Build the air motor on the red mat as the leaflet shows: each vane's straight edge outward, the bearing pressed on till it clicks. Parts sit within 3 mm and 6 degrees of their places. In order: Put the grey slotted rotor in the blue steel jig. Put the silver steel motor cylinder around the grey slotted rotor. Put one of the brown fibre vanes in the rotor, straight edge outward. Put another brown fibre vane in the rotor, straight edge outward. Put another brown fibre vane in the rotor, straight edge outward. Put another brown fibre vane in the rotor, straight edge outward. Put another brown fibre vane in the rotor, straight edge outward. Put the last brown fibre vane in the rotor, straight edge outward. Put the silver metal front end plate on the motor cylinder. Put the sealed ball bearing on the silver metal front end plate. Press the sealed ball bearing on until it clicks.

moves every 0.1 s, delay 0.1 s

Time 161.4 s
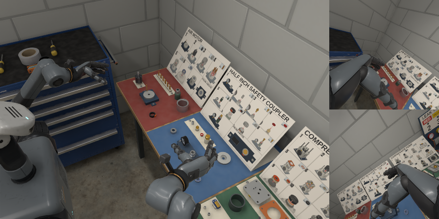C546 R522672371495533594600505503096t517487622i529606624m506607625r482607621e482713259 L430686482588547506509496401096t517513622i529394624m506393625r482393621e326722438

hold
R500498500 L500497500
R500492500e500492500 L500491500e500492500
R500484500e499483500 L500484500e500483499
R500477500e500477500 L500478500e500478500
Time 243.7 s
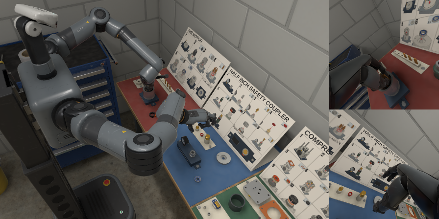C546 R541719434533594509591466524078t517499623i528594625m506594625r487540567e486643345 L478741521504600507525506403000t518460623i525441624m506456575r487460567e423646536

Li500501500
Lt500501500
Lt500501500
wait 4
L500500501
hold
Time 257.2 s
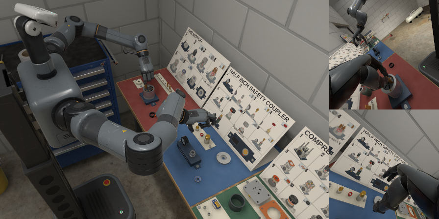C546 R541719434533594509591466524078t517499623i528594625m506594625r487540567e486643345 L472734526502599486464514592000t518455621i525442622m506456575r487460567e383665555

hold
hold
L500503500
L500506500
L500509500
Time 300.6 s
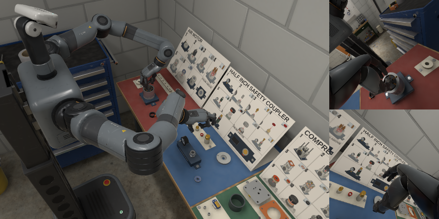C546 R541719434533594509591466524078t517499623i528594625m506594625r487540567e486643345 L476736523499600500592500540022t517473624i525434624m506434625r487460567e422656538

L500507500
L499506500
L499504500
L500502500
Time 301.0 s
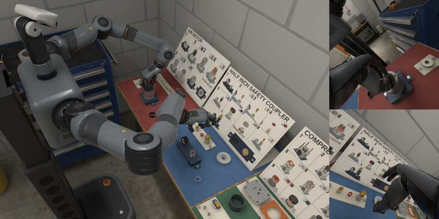C546 R541719434533594509591466524078t517499623i528594625m506594625r487540567e486643345 L476739523500600500592500540022t517473624i525434624m506434625r487460567e423657538

hold
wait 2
Lt500494500i500504500m500505500
hold
Lt500494500i500504500m500505500
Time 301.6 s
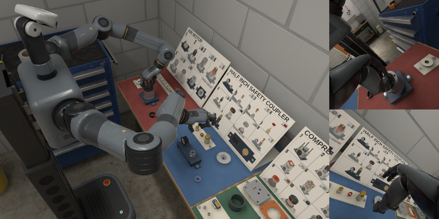C546 R541719434533594509591466524078t517499623i528594625m506594625r487540567e486643345 L476739523500600500592500540017t517470624i525436624m506437625r487460567e423657538

Lt500494500i500504500m500505500
Lt500494500i500504500m500505500
Lt500494500i500504500m500506500
Lt500494500i500505500m500506500
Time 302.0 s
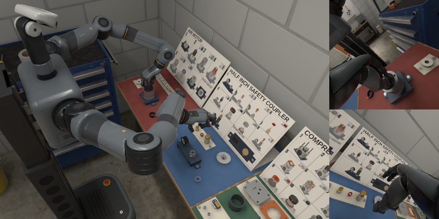C546 R541719434533594509591466524078t517499623i528594625m506594625r487540567e486643345 L476739523500600500592500540005t517463624i525440625m506443625r487460567e423657538

Lt500497499i500501500m500501499
Lt501490496i500504498m500503497r500500498
Lt502482493i499508497m500506496r500500497
Lt503478491i499511496m500508496r500500497
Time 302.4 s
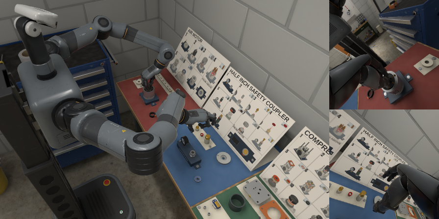C546 R541719434533594509591466524078t517499623i528594625m506594625r487540567e486643345 L477739524500600500592500540001t517461624i525441625m506446623r487460566e423657538

Lm500505498r500500497
Li499513495r500500497
Lm500501500r500500497
Lr500500497
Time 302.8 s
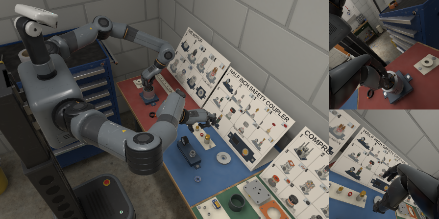C546 R541719434533594509591466524078t517499623i528594625m506594625r487540567e486643345 L477739524500600500592500540000t516459623i525441625m506451622r487460562e423657538

hold
Lr500499497
hold
hold
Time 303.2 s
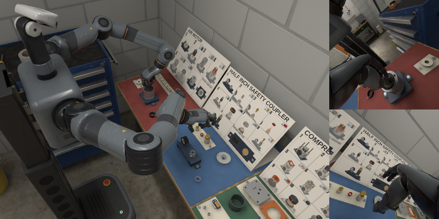C546 R541719434533594509591466524078t517499623i528594625m506594625r487540567e486643345 L477739523500600500592500540000t516459623i525441625m506451622r487459558e423657538

Li499514495m500500501r500499499
hold
L500499500i499513495m500504498r500499499
hold
L500499501500502500500
L500498500500505500500t503484494i499512496m500502499r500499500
L500498500500507500500t503487495i499511496m500501499
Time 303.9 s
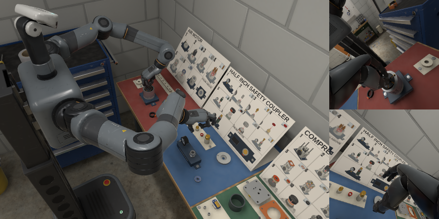C546 R541719434533594509591466524078t517499623i528594625m506594625r487540567e486643345 L477739524499600500593501538000t516459623i525441625m506451622r486458557e423657537

L500498500500507500500t503485494i499512496m500502499
L500498500500506500500t503483493i499513495m500503498
L500499500500505500500t504481492i499514494m500504498
hold
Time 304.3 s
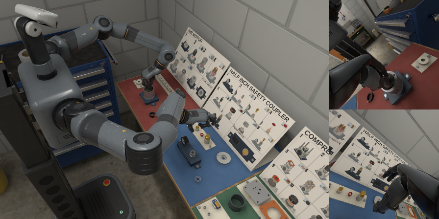C546 R541719434533594509591466524078t517499623i528594625m506594625r487540567e486643345 L477739524499600500596501529000t516459623i525441625m506451622r486457557e424657536

hold
Li499514495
hold
hold
L500498499500501499500
